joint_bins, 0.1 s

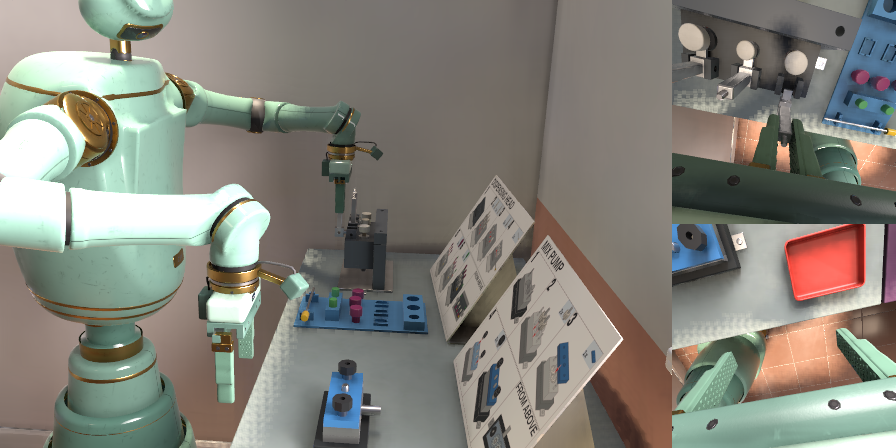R joints 37 85 -41 116 112 -100 60, 367 -436 954, 0 0 -100, 0 -100 0, 110. L joints 68 64 -63 108 118 -116 79, 443 347 975, -1 0 -100, 0 -100 0, 13. Torso joints 351. Base. Camera 562 -1246 1404, -8 96 -28, 100 9 2

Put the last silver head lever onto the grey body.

128 128 128 128 128 128 128 255 128 127 128 127 128 128 128 0 128 128 128 128
